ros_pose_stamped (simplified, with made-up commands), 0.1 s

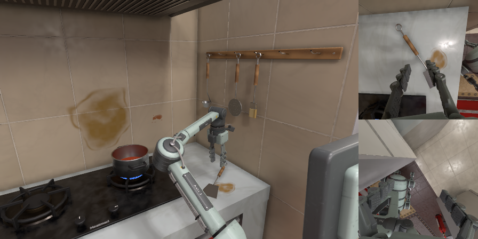R 467 -215 255, 0 0 -100, 0 -100 0, 116. L 609 330 106, 14 -4 -99, -57 -82 -5, 43. Camera -279 284 577, 93 24 -29, 25 -97 -1
right_pose: {position: {x: 0.4665, y: -0.2152, z: 0.2551}, orientation: {x: -1.000, y: 0.000, z: 0.000, w: 0.000}}
right_gripper: {position: 0.1160}
left_pose: {position: {x: 0.6087, y: 0.3296, z: 0.1056}, orientation: {x: -0.952, y: 0.297, z: -0.075, w: 0.005}}
left_gripper: {position: 0.0434}

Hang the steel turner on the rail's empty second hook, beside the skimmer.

right_pose: {position: {x: 0.4667, y: -0.2150, z: 0.2550}, orientation: {x: -1.000, y: 0.000, z: 0.000, w: 0.000}}
left_pose: {position: {x: 0.6222, y: 0.3310, z: 0.0956}, orientation: {x: -0.972, y: 0.221, z: -0.083, w: 0.000}}
